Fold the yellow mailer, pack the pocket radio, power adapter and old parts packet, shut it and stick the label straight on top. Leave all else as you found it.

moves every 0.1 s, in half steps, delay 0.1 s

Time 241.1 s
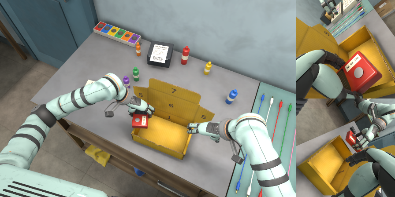C559 R544678318507599516408500538081t513489603i518589604m504589605e582654237 L496692343500600499401500512057t512494604i517425605m503424605e411677336

L610506461501534498500e615490481
L595504467501528498500
L568504476501520498500
L542500485501512498500
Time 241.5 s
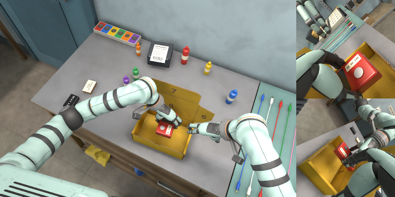C559 R545678318507599516408500538081t513489603i518589604m504589605e582654237 L519694335500600500406500535057t512494604i517425605m503424605e432674331

L518498491
hold
L498496499
hold
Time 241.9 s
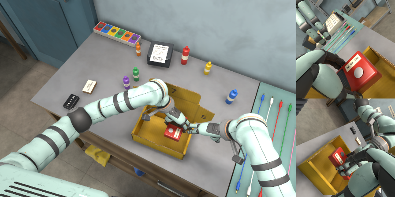C559 R544678318507599516408500538081t513489603i518589604m504589605e582654237 L523694334500600500407500538057t512494604i517425605m503424605e435673331

hold
hold
L496496501
L494494502
hold
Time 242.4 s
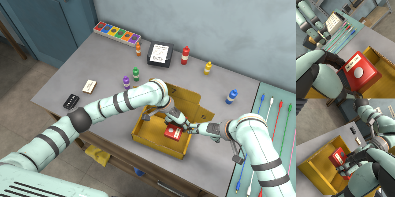C559 R545678318506599516408500538081t513489603i518589604m504589605e582654237 L523694334501600500407500538057t512494604i517425605m503424605e434673331

hold
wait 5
L498542499
L498590499
L498606499
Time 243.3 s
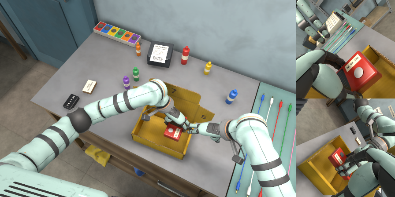C559 R545678318506599516408500538081t513489603i518589604m504589605e582654237 L523701334500600500407500538057t512494604i517425605m503424605e434678328

L497596497500500500500
L495562497
L498526499
L498508499
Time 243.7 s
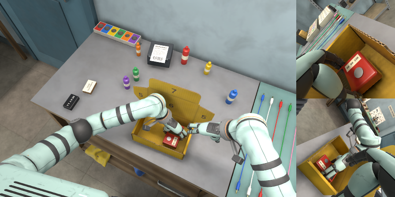C559 R545678318506599516408500538081t513489603i518589604m504589605e582654237 L523719334500600500407500538057t512494604i517425605m503424605e433685324

hold
hold
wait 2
Lt501481498i500514500m501506500
L498492499t500491500i500506500m500503500
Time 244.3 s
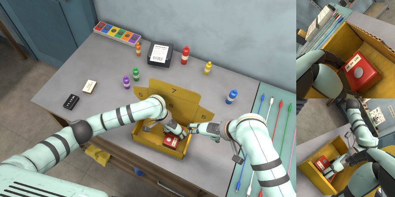C559 R545678318506599516408500538081t513489603i518589604m504589605e582654237 L523720334500600500407500538057t512494604i518425605m503424605e433685324

L496482499t500501500i500499500m500499500
L496468499t500501500
L498438499t500501500i500498500m500498500
L498410499t500502500i500498500m500498500
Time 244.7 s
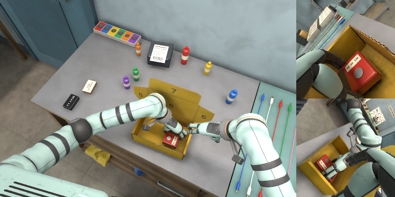C559 R545678318506599516408500538081t513489603i518589604m504589605e582654237 L523713334500600500407500538060t512496604i518423605m503422605e433682326

L498400499t500506500i500496500m500495500
L494408500t500508500i500495500m500494500
L482436503i500497500m500497500
L463464510t501503500m501500500
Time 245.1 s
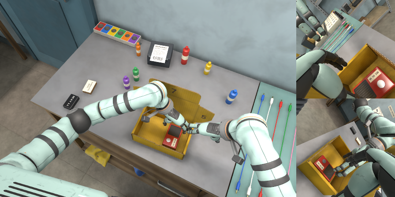C559 R545678318506599516408500538081t513489603i518589604m504589605e582654237 L521695334500600500407500538073t512503604i518418605m503417605e433673331

L439480518m500501500e454508514
L413484524m500501500
L393486532
L380488537
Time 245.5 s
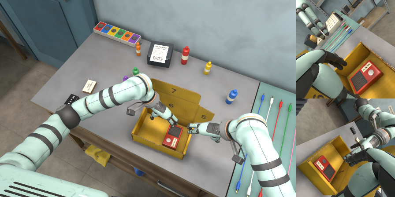C559 R544678318506599516408500538081t513489603i518589604m504589605e582654237 L504691340501600501407501538073t513504604i518418605m504418605e418675335

L372490539498498501500
L370492542e393502501
L374494541e401500493
L381498541e408494489
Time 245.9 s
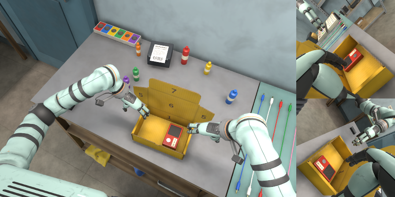C559 R544678318506599516408500538081t513489603i518589604m504589605e582654237 L477690349501600500407501537073t513503604i518418605m503418605e394675336

L388502539499498502500e418492486
L393504540e425492482
L393506542501498502500e429492479
L391510543e434492476
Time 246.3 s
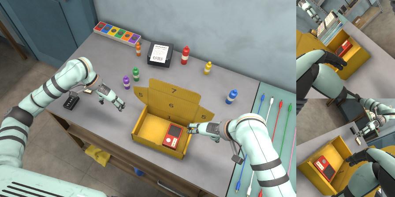C559 R544678318506599516408500538081t513489603i518589604m504589605e581654237 L453691358501600500407501536073t513503604i518418605m503418605e376674332

L391516543501498502500
L391520543
L397522539500496500500
L402524538
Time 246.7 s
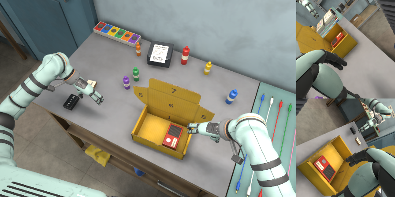C559 R544678318507599516408500538081t513489603i518589604m504589605e582654237 L430695367501600500406501534073t513503604i518418605m503418605e363672325

L412526535e477500483
L421528531e487504489
L430538526e493510489
L438546522e500514492
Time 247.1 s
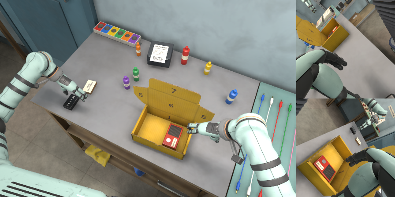C559 R544678318507599516408500538081t513489603i518589604m504589605e582654237 L413702374501600500406501533073t513503604i518418605m503418605e359673322

L449546517
L464540511
L483522505
L496504499
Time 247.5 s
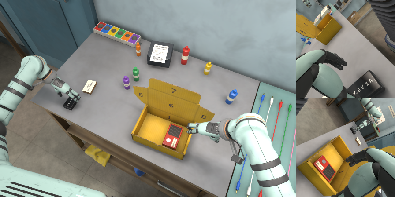C559 R544678318507599516408500538081t513489603i518589604m504589605e581654237 L405711377501600500406501533073t513503604i518418605m503418605e359675320

hold
hold
hold
L499498498
hold
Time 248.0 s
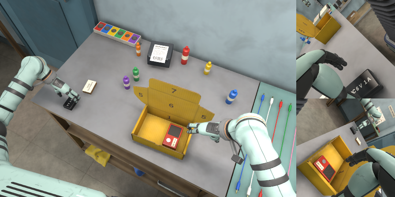C559 R544678318507599516408500538081t513489603i518589604m504589605e581654237 L405711377501600500406501533073t513503604i518418605m503418605e359675320

L498504501500504500500t500496500i500505500m500504500
L491528504500520500500t500490500i500510500m500509500
L487548507500530500500t500488500i500513500m500512500
L493544506500520500500t500489500i500513500m500512500
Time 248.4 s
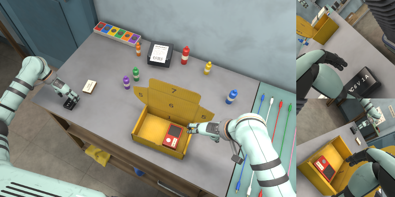C559 R544678318507599516408500538081t513489603i518589604m504589605e581654237 L403716378501600500409501542061t513498605i518425605m504424605e363677323

L500530500t500489500i500512500m500512500
L499514496t500489500i500499500m500512500
L499502496t500497500m500505500
Lt500499500i500503500m500500499
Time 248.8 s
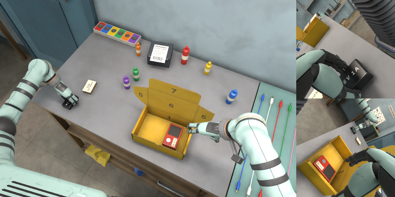C559 R544678318507599516408500538081t513489603i518589604m504589605e581654237 L403722379501600500412501548042t513489605i518433605m503435606e365678323

L501496498t501491499i500510499m500503499
L499484498t501483497i500515498m500506498
L501466498t502479496i500514497m500507498
L507446494t501478496i499515497m500508498
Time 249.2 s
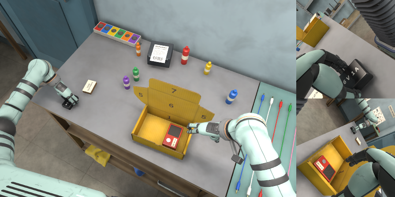C559 R544678318507599516408500538081t513489603i518589604m504589605e581654237 L403720379501600500412501547040t513488605i518435605m503436605e364677323

L512434491m500509498
L520432489
L531436486m500508498
L546446480500500500500
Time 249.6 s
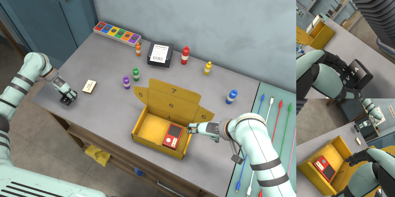C559 R544678318507599516408500538081t513489603i518589604m504589605e581654237 L406707377500600500412500547040t513488605i517436605m503436605e361671324

L563456471500498500500
L583460462e519506511
L604460455499496498500e533512516
L621464448499496498500e543512522
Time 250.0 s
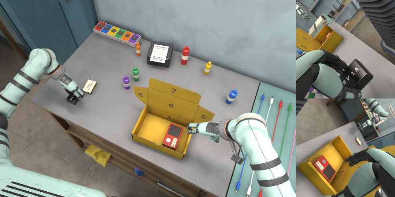C559 R544678318507599516408500538081t513489603i518589604m504589605e581654237 L422698371500600500411500546040t513488605i517436605m503436605e364671327

L631468446499496498500e557512529
L634472443499494498500e570514530
L634476443499494498500e580514529
L628482444499496498500e586514527
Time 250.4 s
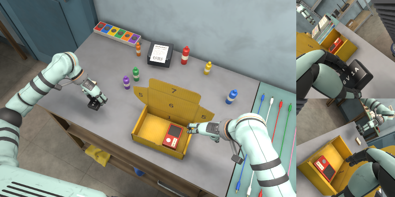C559 R544678318507599516408500538081t513489603i518589604m504589605e581654237 L450692359500600500410500543040t513488605i517436605m503436605e378673333

L625488447499496498500e590514522
L626496453499496498500e599514516
L627504457501496498500e605514508
L628512461501496498500e609514499
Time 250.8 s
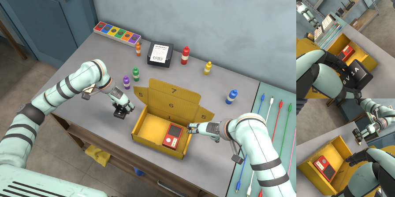C559 R544678318507599516408500538081t513489603i518589604m504589605e582654237 L478691349500600499408500540040t513488605i517436605m503436605e398675336

L619514465e605510491
L592512474501498498500
L560506484501498498500
L527502491
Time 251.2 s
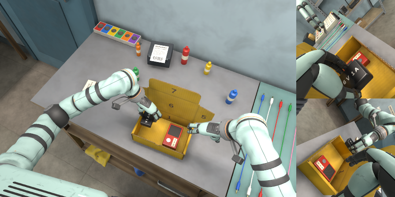C559 R545678318506599516408500538081t513489603i518589604m504589605e581654237 L501694343500600500408500539040t513488605i517436605m503436605e416676335

hold
hold
hold
hold
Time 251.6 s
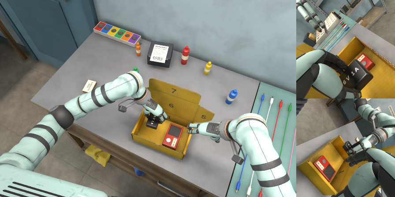C559 R544678318507599516408500538081t513489603i518589604m504589605e581654237 L503694342501600500408501538040t513488605i517436605m503436605e417676335

hold
hold
hold
L498512499
L498532501
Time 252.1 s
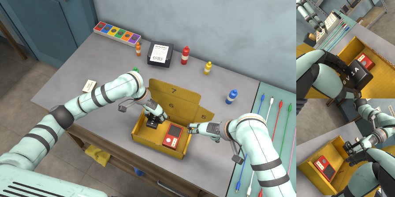C559 R544678318506599516408500538081t513489603i518589604m504589605e581654237 L503696342501600500408501538040t513488605i517436605m503436605e417677334

L498552501
L498566499
L498584499
L498592499
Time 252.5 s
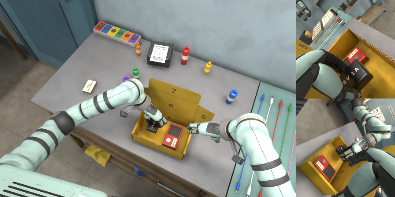C559 R544678318506599516408500538081t513489603i518589604m504589605e582654237 L503711342501600500408501538040t513488605i517436605m503436605e416685330

L498562499
L499526496
L498508499e506508492
L498502499
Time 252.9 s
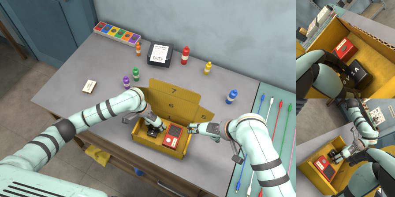C559 R544678318507599516408500538081t513489603i518589604m504589605e582654237 L503720342501600500408501538040t513488605i517436605m503436605e416689326

hold
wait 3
L498494499t501480496i500513498m501507499
L498492499t500491499i500506499m500503499
L498482499t500501500i500499500m499500500
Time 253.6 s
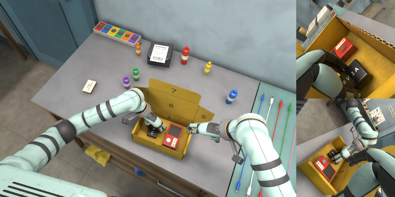C559 R544678318506599516408500538081t513489603i518589604m504589605e581654237 L503720342501600500408501538040t512488605i517436605m503436605e416690326

L498468499t500501500m500499500
L498438499t500501500i500498500m500498500
L498408499t500501500i500498500m500497500
L498398499t500503500i500496500m500496500
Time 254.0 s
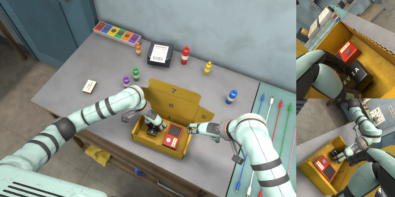C559 R544678318506599516408500538081t513489603i518589604m504589605e581654237 L503711342501600500408501538044t512491605i517434605m503434605e416684330

L492406500t500508500i500491500m500490500
L472432505t500513500i500486500m501486500
L447458512498498501500t500510500i500488500e462488514
L410474521e430498508
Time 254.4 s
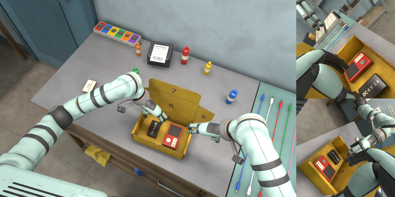C559 R545678318506599516408500538081t513489603i518589604m504589605e582654237 L499694343501600500408500538065t512500605i517423606m503423606e412676336

L381480529500498500500m500497500e402496505
L371486535500496500500e394494496
L372492541e399492491
L382500553499496502500e414490487
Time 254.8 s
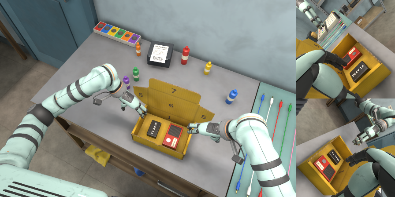C559 R544678318506599516408500538081t513489603i518589604m504589605e582654237 L475690350501600500407501536072t512503605i517419605m503418605e389675335

L393508567499494502500e432490486
L398514586501494502500e452490490
L402522600501494502500e472490495
L405528605501494502500e492488502
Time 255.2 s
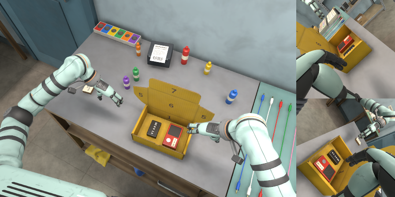C559 R544678318506599516408500538081t513489603i518589604m504589605e582654237 L451692366501600500405501532072t512503605i517419605m503418606e377673333

L412530605501494502500
L423532594
L434536581502498501500
L445544566502498501500
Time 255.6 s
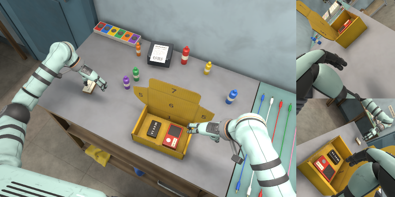C559 R544678318507599516408500538081t513489603i518589604m504589605e581654237 L434699388501600499404501529072t512503605i517419605m503418606e381670335

L451550552
L460548537
L473540523
L487522512
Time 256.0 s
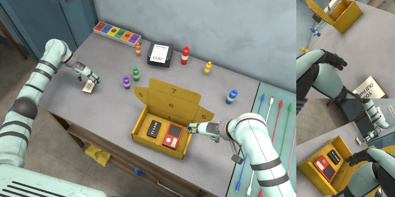C559 R544678318507599516408500538081t513489603i518589604m504589605e582654237 L424710399501600499404501528072t512503605i517419605m503418606e388667338

hold
hold
hold
hold
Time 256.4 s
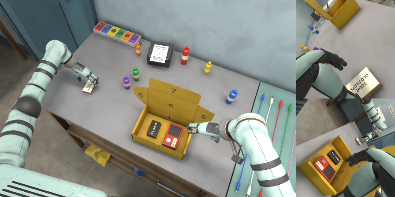C559 R544678318507599516408500538081t513489603i518589604m504589605e581654237 L423712400500600500404500528072t512503605i517419605m503418606e389667338

hold
L500496494
hold
L500496494
hold
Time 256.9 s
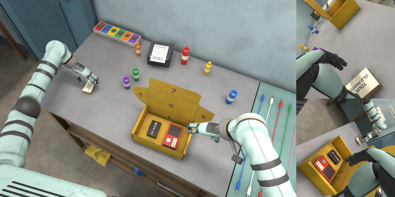C559 R544678318507599516408500538081t513489603i518589604m504589605e582654237 L423712400500600500404500528072t512503605i517419605m503418606e388668338

hold
hold
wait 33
L499522498500502500500t500499500i500502500m500502500
L498544499500504500500t500493500i500507500m500507500
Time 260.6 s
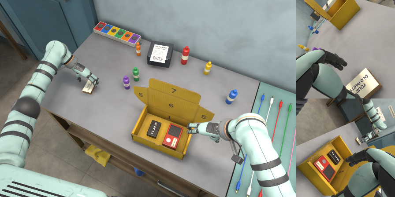C559 R544678318507599516408500538081t513489603i518589604m504589605e582654237 L423714400500600500404500529072t512503605i517419605m503419606e389668338

L499542498t500489500i500512500m500511500
L501530498t500490500i500511500m500512500
L499516496t500491500i500511500m500512500
L499504496t500491500i500512500m500512500
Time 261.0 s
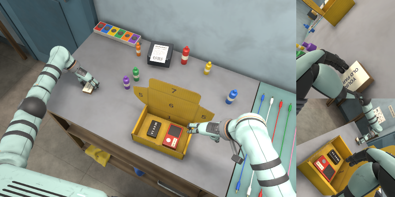C559 R544678318507599516408500538081t513489603i518589604m504589605e582654237 L423722400500600499405501530048t512492605i517432605m503431606e393668339

Lt500491500i500510500m500508500
Lt500503500i500501500m500501500
L498484494t501497499i500501499m500500499
L500468494t501492499i500503499m500501499
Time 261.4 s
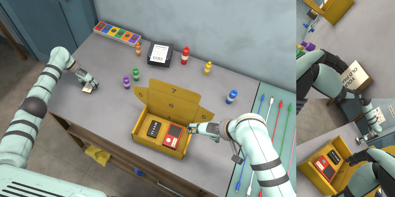C559 R544678318507599516408500538081t513489603i518589604m504589605e582654237 L423721400500600500405500530043t512492605i517436606m503436606e393669339

L504450491t501488499i500506499m500503499
L509438485t500490499
L513432480t500489499i500509499m500506499
L518434475t500489499
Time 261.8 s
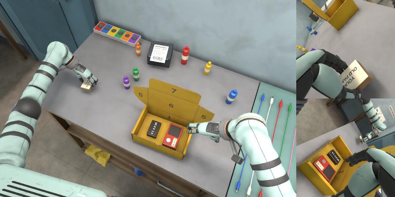C559 R544678318507599516408500538081t513489603i518589604m504589605e581654237 L425709398500600500405500530041t513489605i518437605m503436605e387669337

L528444464
L538454449499502498500
L552460429
L562462414499504498500
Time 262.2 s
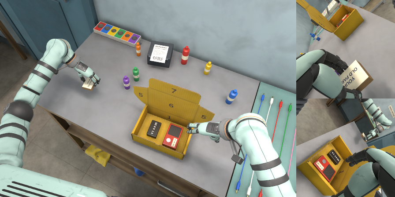C559 R544678318507599516408500538081t513489603i518589604m504589605e581654237 L433699387500600501405500531040t513490605i518438605m503437605e379671334

L573464400
L583466396498504499500
L589472396498506499500
L595476403e537514507
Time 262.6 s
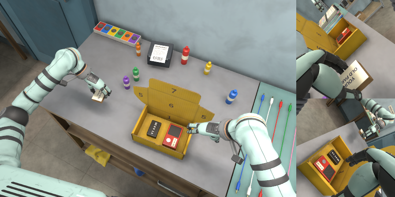C559 R544678318507599516408500538081t513489603i518589604m504589605e581654237 L451692366500600501406500534040t513490605i518438605m503437605e377673332

L596482417498504499500e554516511
L600488431e568512514
L605494444499502498500e580510514
L610498453499502498500e592510511
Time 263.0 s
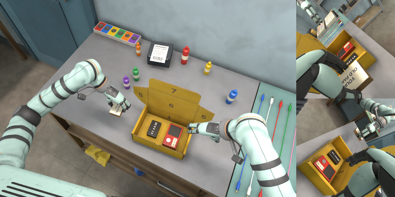C559 R544678318507599516408500538081t513489603i518589604m504589605e581654237 L473690350500600500407500536040t513490605i518438605m503437605e391676335

L617502455499502498500e603508506
L623504458501502498500e611506498
L624506460501502498500e613502491
L620508461e610498484
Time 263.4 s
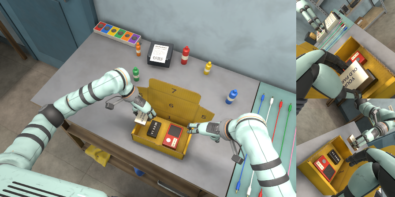C559 R544678318507599516408500538081t513489603i518589604m504589605e581654237 L499692341500600499407500537040t513490605i518438605m503437605e414676335

L606508464501502498500e600494478
L591506470
L567504479
L542502487
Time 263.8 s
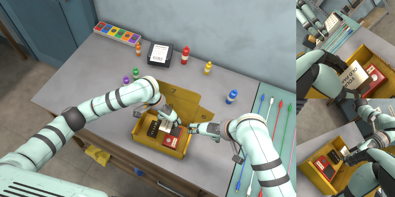C559 R545678318507599516408500538081t513489603i518589604m504589605e581654237 L519694335500600499408500538040t513490605i518438605m503437605e431674331

L519500495
hold
L498498499
hold
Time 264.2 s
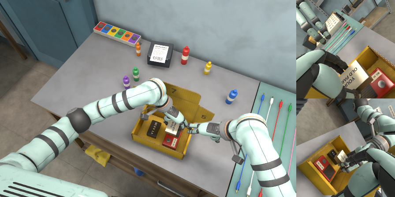C559 R544678318507599516408500538081t513489603i518589604m504589605e581654237 L522694334501600500407501538040t513490605i518438605m503437605e434674330

hold
hold
L496496501
L494496502
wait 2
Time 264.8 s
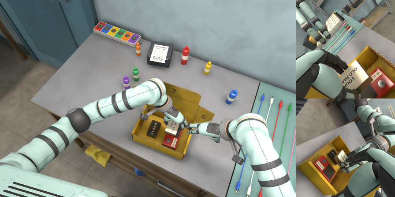C559 R545678318506599516408500538081t513489603i518589604m504589605e581654237 L521694335501600500407501538040t513490605i518438605m503437605e433674330

hold
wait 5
L498522499
L498550499
L498574501500500500500
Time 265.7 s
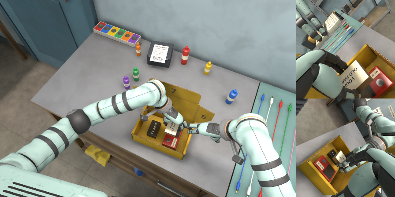C559 R545678318506599516408500538081t513489603i518589604m504589605e581654237 L521700335501600500408501538040t513490605i518438605m503437605e433677329

L496586501
L498562499
L498528499
L497508497
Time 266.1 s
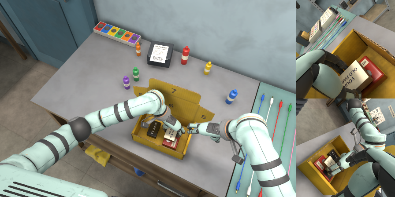C559 R545678318506599516408500538081t513489603i518589604m504589605e581654237 L522714335500600500408501538040t513490605i518438605m503437605e432683325

L497502497
hold
hold
hold
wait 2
